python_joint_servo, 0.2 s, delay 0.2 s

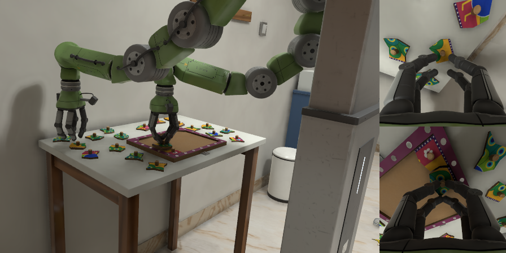R joints -39 -2 41 65 133 130 111, 422 75 42, 0 0 -100, 49 87 0, 7, tips 18 -11 147, 18 12 147, -18 6 146, -18 -6 146. L joints 10 39 5 51 141 117 69, 629 290 42, 0 0 -100, -47 88 0, 20, tips 18 18 147, 18 -18 147, -18 -17 147, -18 18 147. Torso joints 706. Base. Camera -311 802 363, 62 -74 -26, -75 -66 7
right.servo_j([-0.676, -0.027, 0.712, 1.127, 2.314, 2.277, 1.939])
right.gripper.move(0.007)
right.move_thumb(0.018, -0.011, 0.147)
right.move_index(0.018, 0.012, 0.147)
right.move_middle(-0.018, 0.006, 0.146)
right.move_ring(-0.018, -0.006, 0.146)
left.servo_j([0.167, 0.679, 0.082, 0.898, 2.460, 2.037, 1.209])
left.gripper.move(0.020)
left.move_thumb(0.018, 0.018, 0.147)
left.move_index(0.018, -0.018, 0.147)
left.move_middle(-0.018, -0.017, 0.147)
left.move_ring(-0.018, 0.018, 0.147)
torso.move(0.706)
base.move(0.000, 0.000, 0.000)

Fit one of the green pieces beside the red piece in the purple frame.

right.servo_j([-0.677, -0.026, 0.696, 1.130, 2.327, 2.257, 1.953])
right.gripper.move(0.000)
right.move_thumb(0.018, -0.007, 0.145)
right.move_index(0.018, 0.006, 0.145)
right.move_middle(-0.018, 0.002, 0.144)
right.move_ring(-0.018, -0.002, 0.144)
left.servo_j([0.165, 0.688, 0.058, 0.878, 2.487, 1.987, 1.238])
left.move_index(0.018, -0.019, 0.147)
left.move_ring(-0.018, 0.017, 0.147)
